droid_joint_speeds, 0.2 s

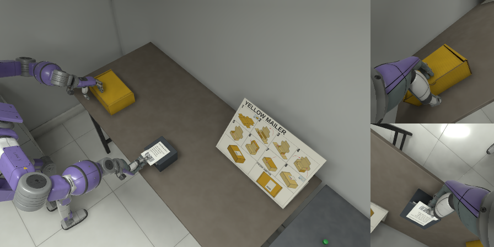R joints 66 94 -78 107 30 -14 -118, 480 -483 877, 99 1 -14, -14 0 -99, 0, tips 15 39 124, 22 50 125, 4 51 125, -13 47 122. L joints 76 26 -67 115 16 -93 68, 503 17 884, 10 0 -100, -99 3 -10, 61, tips 15 -9 124, 21 -86 125, 4 -84 125, -13 -86 121. Torso joints 422. Base. Camera 214 -1078 2026, 38 45 -81, 76 -65 0

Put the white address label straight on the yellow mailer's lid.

[-0.06, 0.17, 0.15, 0.17, 0.30, -0.04, -0.24, 1.00, 0.005, 0.002, -0.003, -0.003, -0.005, -0.005, 0.000, 0.000, 0.000, 0.000, 0.000, 0.000, 0.02, 0.00, 0.03, 0.04, 0.03, -0.05, -0.01, 0.39, 0.000, 0.000, 0.000, 0.000, 0.000, 0.000, 0.002, -0.005, 0.003, 0.000, 0.000, 0.000, 0.000, 0.000, 0.000, 0.00]
